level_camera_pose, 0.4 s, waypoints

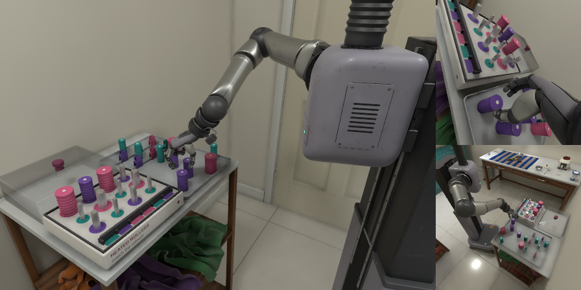R -104 430 724, 0 100 0, -100 0 6, 38, tips 13 14 104, 20 65 105, 5 64 105, -8 34 56. Base. Camera 521, 0 45 89, 100 -1 0
R474608431500600500400500506038t500500500i500500500m500500500r500500500 B500500500

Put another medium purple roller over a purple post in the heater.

R474613431500600500400500506030t500504500i500496500m500496500
